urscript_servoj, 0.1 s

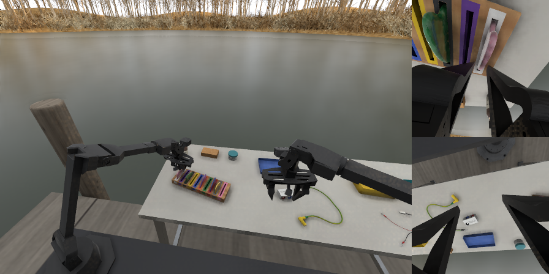R joints 53 3 89 -3 89 49, 292 -181 1040, 3 -5 -100, -7 100 -5, 66. L joints 28 26 87 -4 52 14, 519 239 890, 26 -7 -96, 28 96 1, 20. Camera -119 14 1526, 83 13 -55, 16 -99 0
servoj([0.9242, 0.0535, 1.5594, -0.0559, 1.5517, 0.8573]) # right
rq_move(0) # right
servoj([0.4893, 0.4516, 1.5220, -0.0772, 0.9050, 0.2480]) # left
rq_move(178) # left

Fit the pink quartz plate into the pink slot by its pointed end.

servoj([0.4870, 0.4642, 1.5215, -0.0770, 0.8914, 0.2480]) # left
rq_move(177) # left
